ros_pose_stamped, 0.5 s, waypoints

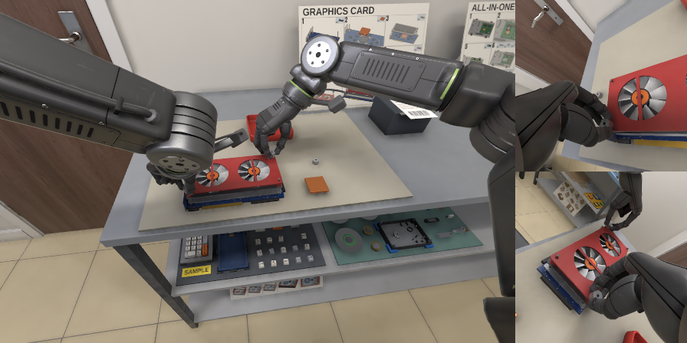R 511 -98 65, 0 -1 -100, -18 98 -1, 7, tips 13 29 104, 21 48 106, 5 49 106, -8 35 47, -18 35 43. L 430 81 66, -1 -1 -100, -83 -56 1, 7, tips 12 -30 104, 20 -49 106, 6 -51 105, -9 -35 47, -18 -35 43. Base. Camera 133 -13 386, 70 -10 -71, -14 -99 0
right_pose: {position: {x: 0.5113, y: -0.0980, z: 0.0655}, orientation: {x: 0.093, y: -0.996, z: 0.006, w: 0.001}}
right_gripper: {position: 0.0067}
right_thumb: {thumb_x: 0.0134, thumb_y: 0.0292, thumb_z: 0.1044}
right_index: {index_x: 0.0208, index_y: 0.0478, index_z: 0.1059}
right_middle: {middle_x: 0.0047, middle_y: 0.0493, middle_z: 0.1061}
right_ring: {ring_x: -0.0084, ring_y: 0.0351, ring_z: 0.0472}
right_little: {little_x: -0.0181, little_y: 0.0348, little_z: 0.0432}
left_pose: {position: {x: 0.4302, y: 0.0812, z: 0.0657}, orientation: {x: 0.882, y: -0.471, z: -0.003, w: 0.005}}
left_gripper: {position: 0.0072}
left_thumb: {thumb_x: 0.0119, thumb_y: -0.0302, thumb_z: 0.1044}
left_index: {index_x: 0.0204, index_y: -0.0494, index_z: 0.1056}
left_middle: {middle_x: 0.0056, middle_y: -0.0507, middle_z: 0.1054}
left_ring: {ring_x: -0.0087, ring_y: -0.0353, ring_z: 0.0471}
left_little: {little_x: -0.0183, little_y: -0.0351, little_z: 0.0426}
base: {forward: 0.0000, left: 0.0000, turn_left: 0.000}

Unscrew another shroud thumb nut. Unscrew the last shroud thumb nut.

right_pose: {position: {x: 0.5124, y: -0.0968, z: 0.0659}, orientation: {x: 0.088, y: -0.996, z: 0.000, w: 0.001}}
right_gripper: {position: 0.0136}
right_thumb: {thumb_x: 0.0137, thumb_y: 0.0243, thumb_z: 0.1047}
right_index: {index_x: 0.0206, index_y: 0.0515, index_z: 0.1062}
right_middle: {middle_x: 0.0048, middle_y: 0.0524, middle_z: 0.1059}
right_ring: {ring_x: -0.0084, ring_y: 0.0341, ring_z: 0.0472}
right_little: {little_x: -0.0177, little_y: 0.0348, little_z: 0.0433}
left_pose: {position: {x: 0.4315, y: 0.0825, z: 0.0666}, orientation: {x: 0.878, y: -0.479, z: -0.001, w: 0.003}}
left_gripper: {position: 0.0142}
left_thumb: {thumb_x: 0.0117, thumb_y: -0.0265, thumb_z: 0.1039}
left_index: {index_x: 0.0202, index_y: -0.0528, index_z: 0.1054}
left_middle: {middle_x: 0.0055, middle_y: -0.0539, middle_z: 0.1053}
left_ring: {ring_x: -0.0087, ring_y: -0.0342, ring_z: 0.0471}
left_little: {little_x: -0.0179, little_y: -0.0351, little_z: 0.0424}
base: {forward: 0.0002, left: 0.0000, turn_left: 0.000}
